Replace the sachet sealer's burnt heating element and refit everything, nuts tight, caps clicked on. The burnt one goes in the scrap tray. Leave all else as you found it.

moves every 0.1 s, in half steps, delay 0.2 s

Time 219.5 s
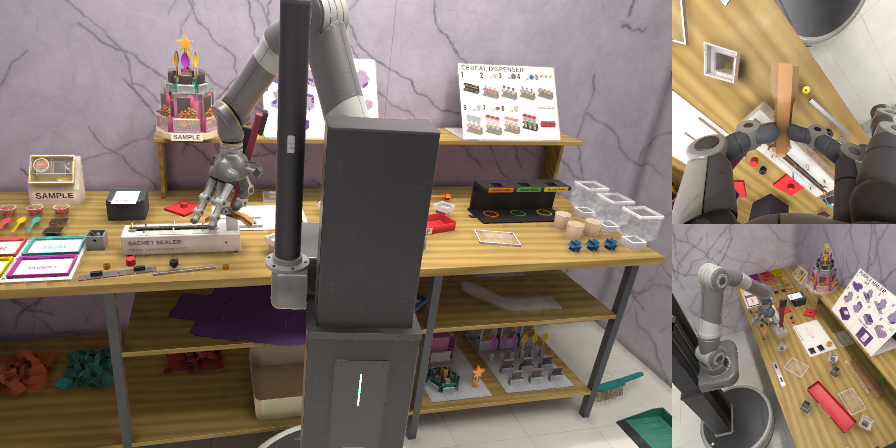C524 R439648595500600501454501411008t500482658i530615665m500513660r470615665e494513546

R533590492498452498500
R515608496498478500500
R504604498500494500500
R502584500
R502558500
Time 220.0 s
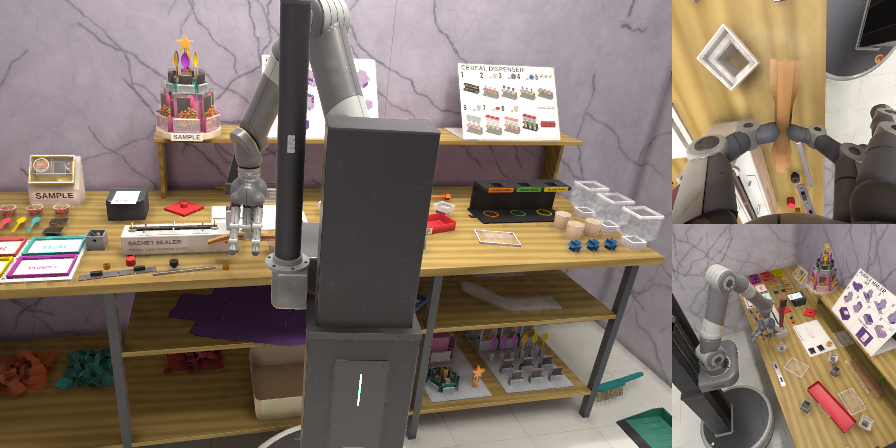C524 R450667593500600500504500400008t500482658i530615665m500513660r470615665e493517555

R502536500
R500518500
R500506500
hold
R500500500
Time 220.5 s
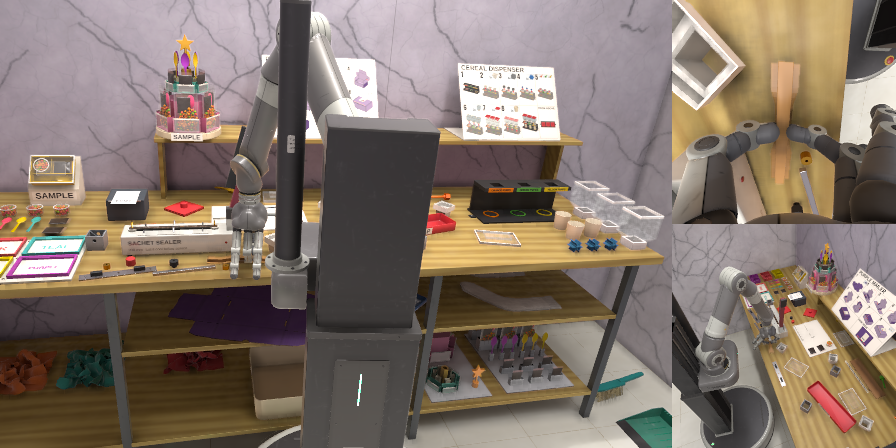C524 R450683593500600500504500400007t500482658i530615665m500513660r470615665e485525564

hold
hold
hold
Rt500501500r500502499
Rt500499500m500499500r500501500
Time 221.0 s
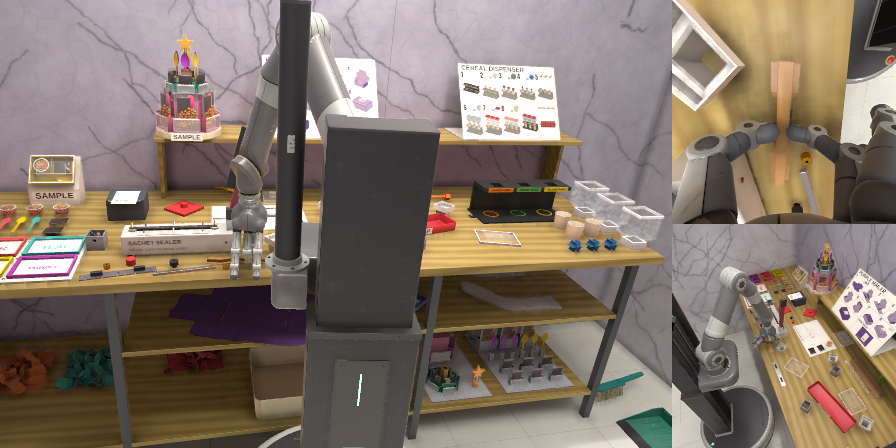C524 R450683593500600500504500400007t500482658i530615665m500513660r470615665e485525564

Rt500498500m500502500
Rt500497500m500503500
Rt500496500m500505500r500499501
Rt500494500i500504497m500508500r500503497
Rt500496500i500507495r500506495
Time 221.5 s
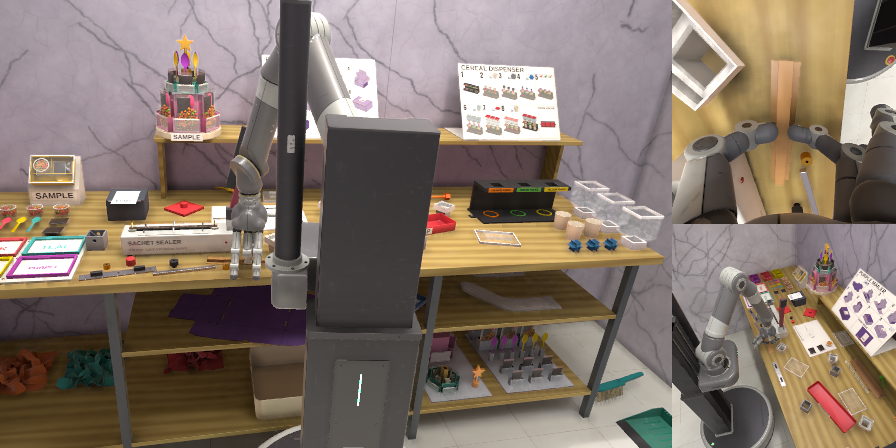C524 R450683593500600500504500400013t500479658i530615665m500516660r470616665e485525564

Ri500508494r500507494
Ri500505495r500506495
Rt500499500
R500492500i500503497r500502498
R500482500e504488484
